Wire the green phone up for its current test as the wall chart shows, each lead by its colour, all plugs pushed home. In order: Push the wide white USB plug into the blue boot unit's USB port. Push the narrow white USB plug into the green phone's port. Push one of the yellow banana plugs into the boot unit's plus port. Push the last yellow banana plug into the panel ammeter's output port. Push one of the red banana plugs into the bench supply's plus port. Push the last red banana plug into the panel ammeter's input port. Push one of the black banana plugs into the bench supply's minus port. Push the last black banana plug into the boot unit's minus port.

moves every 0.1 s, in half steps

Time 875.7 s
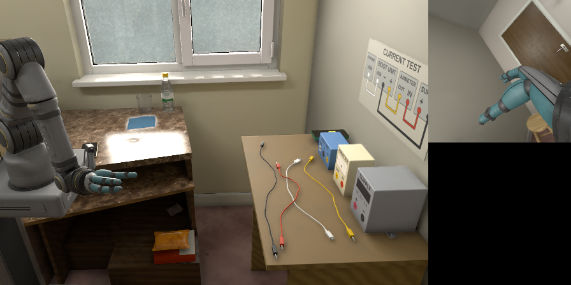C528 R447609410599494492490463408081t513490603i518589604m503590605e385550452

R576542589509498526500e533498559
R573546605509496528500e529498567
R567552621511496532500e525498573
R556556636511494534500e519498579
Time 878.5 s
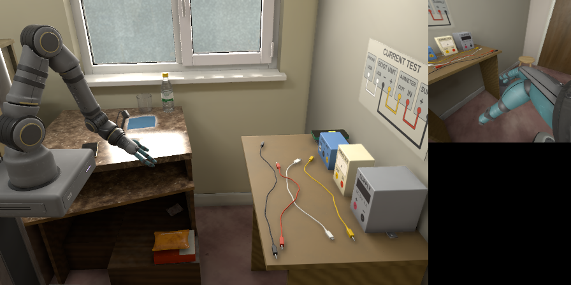C528 R440652511568568528538499408081t513490603i518589604m503590605e377550500

R502500498
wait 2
Rm500499500
Ri498500500m500487500
Ri497500500m500460488
Ri496500500m501453471
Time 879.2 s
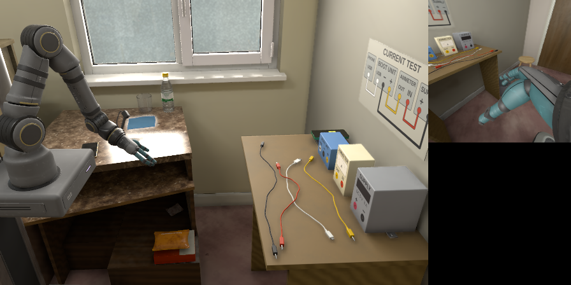C528 R440652511568568528538499408081t513490603i517589604m503582605e377550500

Ri497500500m502464460
Rm502484468
Ri499500500
hold
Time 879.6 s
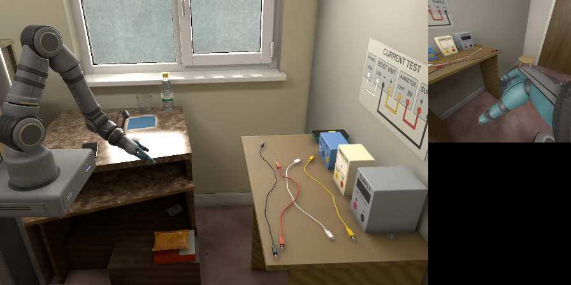C528 R440652511568568528538499408061t513489603i513589604m505537564e377550500

hold
B502500500
B507500501
B515500502
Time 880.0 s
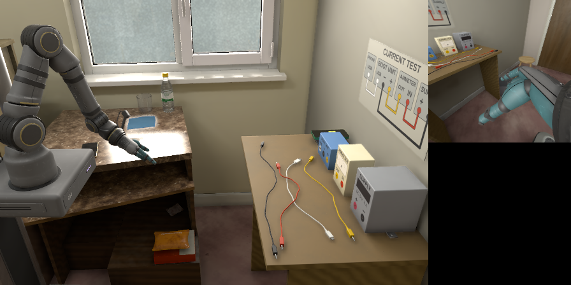C528 R441652511568568528538499408061t513490603i513589604m505537562e378550500

B523499504
B531499505
B539499506
B546499507
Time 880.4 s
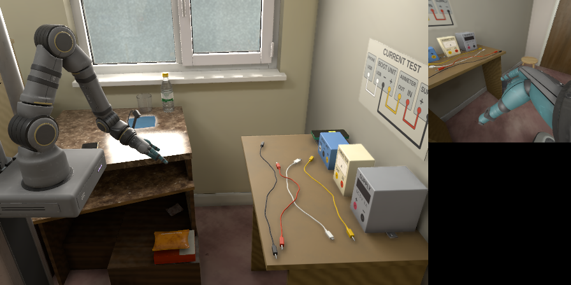C528 R450652511568568529539499408061t513490603i513589604m505537562e389550500

B552499508
B558499509
B563499510
B568499511
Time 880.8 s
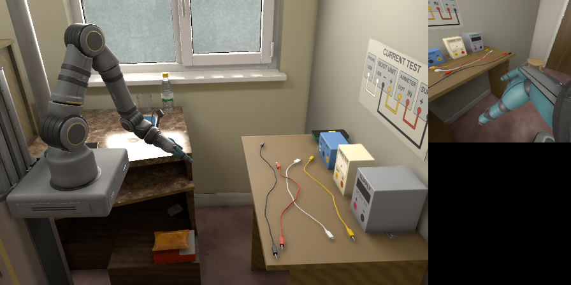C528 R474652512567568530542499409061t513490603i513589604m505537562e411550499

B571499511
B574499511
B576499511
B577499512
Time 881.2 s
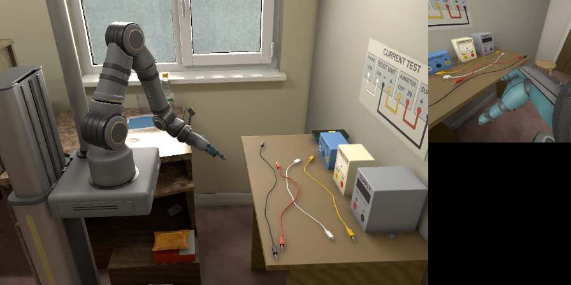C528 R499652515566568532544499410061t513490603i513589604m505537562e440550500

B577499512
B576499512
B574499511
B571499511
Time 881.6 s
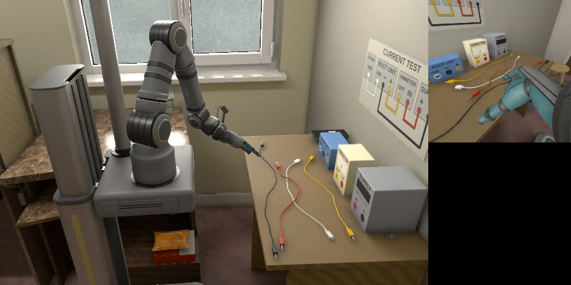C528 R532652519565568535548500412061t513490603i513589604m505537562e470550502

B567499510
B563499510
B558499509
B552499508
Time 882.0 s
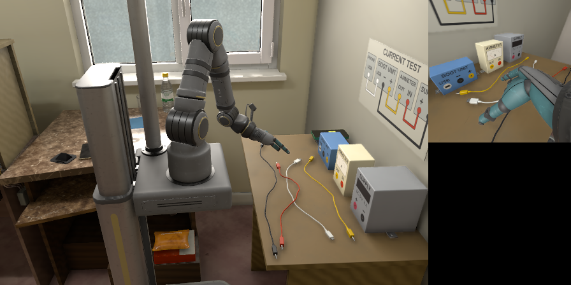C528 R557652523564568536550500413061t513490603i513589604m505537562e495550504

B545499507
B538499506
B531499505
B523499503
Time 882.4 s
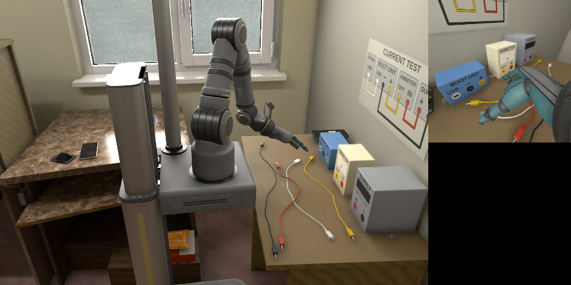C528 R572652525563568538552500414061t513490603i513589604m505537562e511550505

B515500502
hold
hold
hold
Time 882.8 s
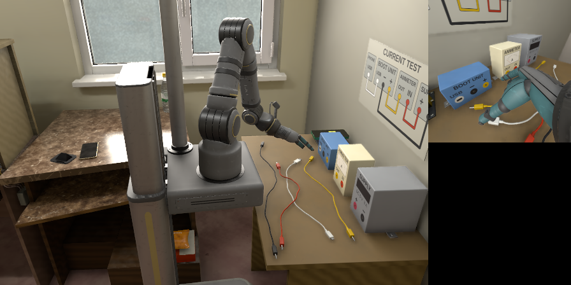C528 R576652526563568538552500415061t513490603i513589604m505537562e515550506

hold
hold
R494512501t500502501i500498501
R483528504500498502500t500507501i500493501
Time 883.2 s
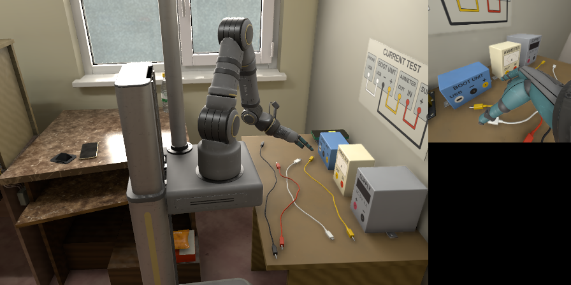C528 R575652526563568538552500414060t513490603i513589604m505537562e515550506

R477552510493492511500t500510498i500489496
R477570512488486521500t500512494i500488492
R481576510483484526500i500488487
R485572506485484527500i500490490
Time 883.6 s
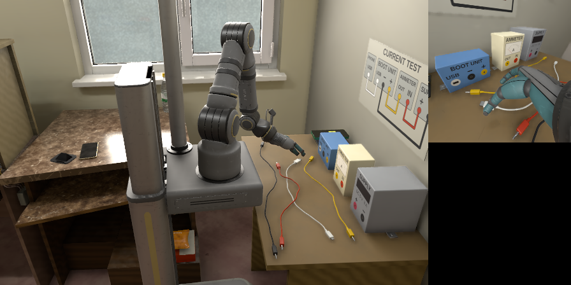C528 R571662528555575537557499418035t516507603i513573597m505537562e517554512

R492550501488488519500t497498492i500497494
R496526500i500498498
R498508498t499499488
Rt499501493
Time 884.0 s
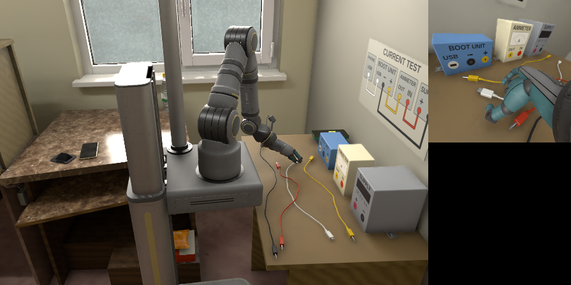C528 R570669528546581536561500421033t513506596i513568591m505537562e519557515

Rt500504495
Rt500504497
Rt500502500i500498500
Rt500504500i501494499m500500498
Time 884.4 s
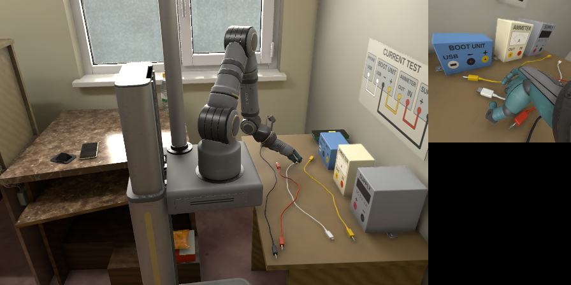C528 R570669528546581536561500421028t513511591i513566591m505537562e519557515

Rt500502499i500499500m499500500
Rt500501499i500502500
R508504501502502500500t500504499i500496500m500500501
R519514506502506500500i500495500
R527524511500510500500
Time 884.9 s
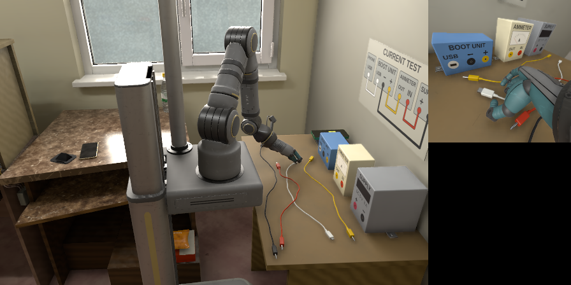C528 R571670529547581536560500420022t513515590i514562591m505537562e520558516

R527530511500512500500t500503500
R519528506500510500500t501502500
R510522501t501502500
R504514500500504500500t500499500i500498500
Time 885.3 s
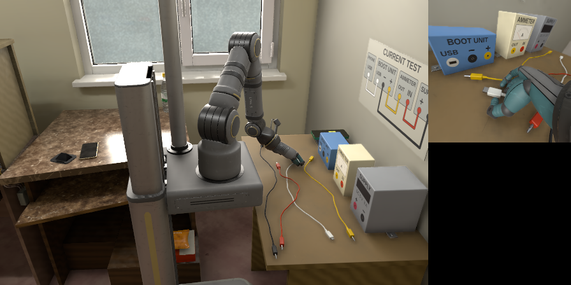C528 R574675530549581533555500417018t514518590i514560591m505537562e523563520

Rt500503499i501495499m500500499
Rt500501500i500499500m500499500
Rt500504500i500498500m500500499
Rt500500501i500502501m500500501
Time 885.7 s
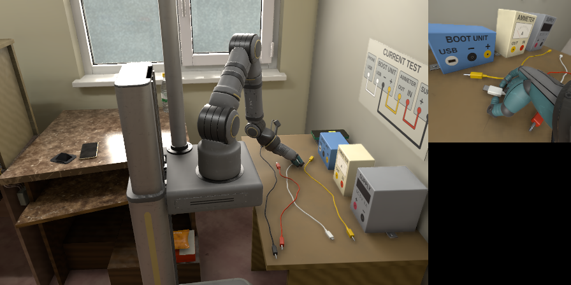C528 R574675530549581532555500416015t514519590i514557591m505536562e523563520

Ri500502501
hold
Rt500504500i500496500
hold
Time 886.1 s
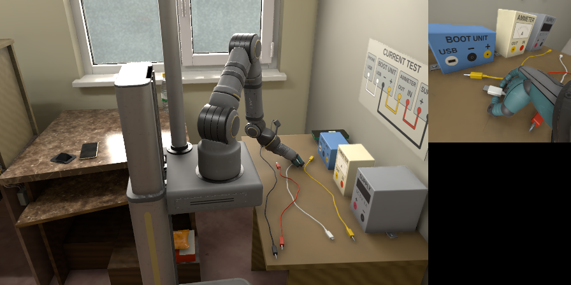C528 R574675530549581532555500416015t514520590i514558591m505536562e523563520

Rt500504500i500495500
Rt500503500i501496500
Rt500503500i501496500
Ri501496500
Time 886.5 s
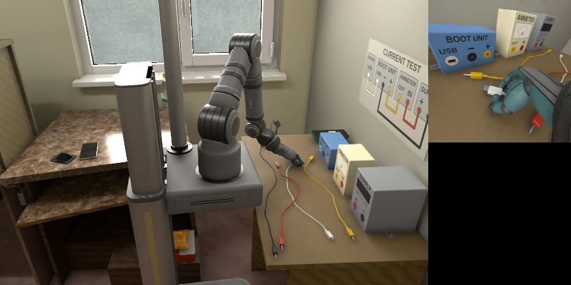C528 R574675530549581532555500416007t515524590i515552591m505536563e523563520

Rt500499500i499500500
Rt500502499i500497499m500500499
Rt500506497i501494496m500500497
Rt501509496i502491495
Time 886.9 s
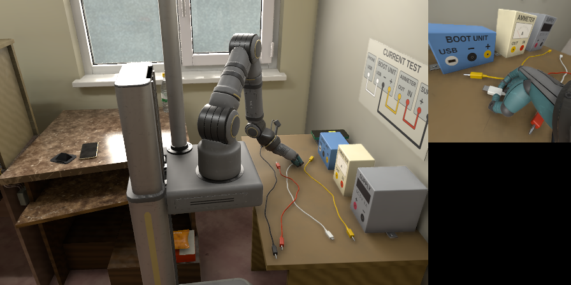C528 R574675530549581532555500416006t515525590i515551591m505537561e523563520

R500496498t500506497i501493497m500500497
R500486498t500505499i501495499m500500497
R500474498t499504499i500496499
R502458498t500504499m500500497
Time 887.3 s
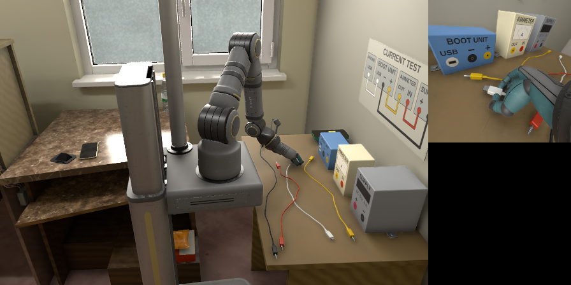C528 R574674530549581532555500416006t515525590i515551591m505537558e522562519

R502460498
R502472498m500500497
R500488498
hold
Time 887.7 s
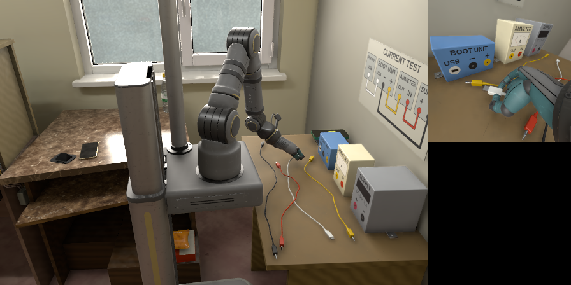C528 R574669530549581532555500416006t515525590i515551592m505537555e521558515

Rm500501498
hold
R502496498500502500500
R504482504500514500500
R507468513500530500500
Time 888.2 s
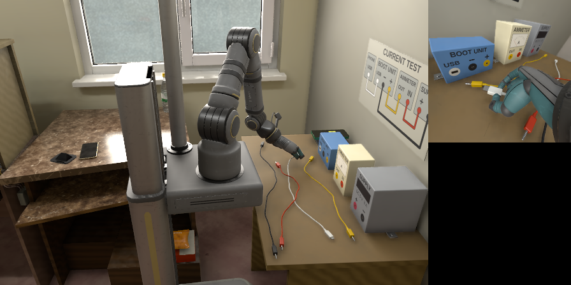C528 R574667531550581530552500414006t515525590i515551592m505538553e521558515

R511464525498540502500
R516470534498546502500
R523484543498546504500
R527496543498546502500
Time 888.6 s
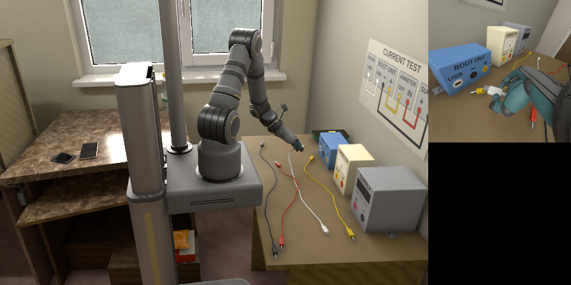C528 R577663536555582515528499404006t515525590i515551592m505538553e523559516

R534506542498546502500
R538514536498546502500
R541518531498546502500
R544522523500544502500
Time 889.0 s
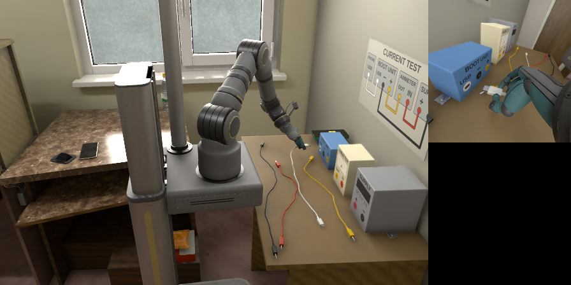C528 R583665542556583499501497400006t515525590i515551592m505538553e529569522

R543524515500534502500i501495498
R542522507500522502500i501496498
R528516503500512500500
hold
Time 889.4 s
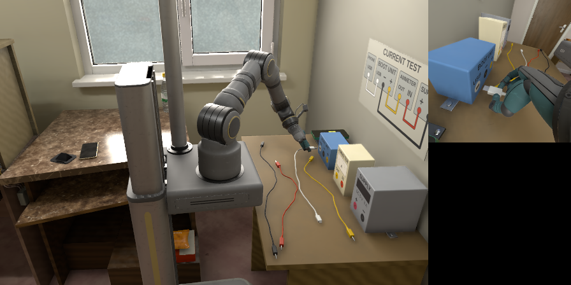C528 R589669543555583491488497401006t515525590i515551592m505538553e534578525

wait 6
R500498500
hold
hold
hold
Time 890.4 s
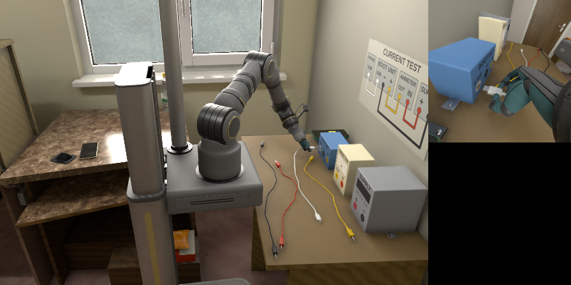C528 R589669543555583491487497401006t515525590i515551592m505538553e535579525

hold
R508498497502502502500
R515498496502502504500
R519498496
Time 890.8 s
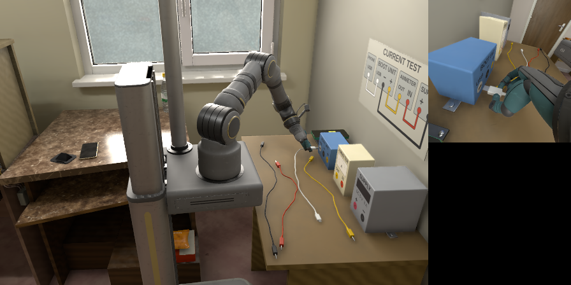C528 R590668543555583491487498401006t515525590i515551592m505538553e535579524

R516500498
R514500498
R512500497e500506504
hold
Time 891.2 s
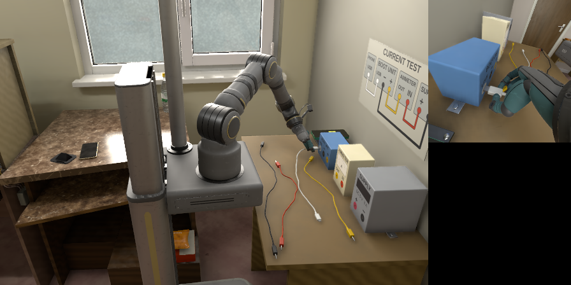C528 R593669543554584491487498401006t514525590i515551592m505538553e536580524

hold
Rt501505498i501495498
Rt501506498i501494497
Rt501507497i501493496
Rt501508497i501492496
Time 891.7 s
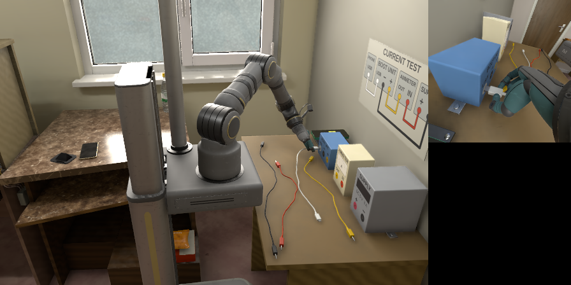C528 R593669543554584491487498401006t514525590i515551591m505538553e536580525

Rt502509496i502491495
Rt502513494i502488493
R504500498500502500500t503518491i504484490
Rt503518490
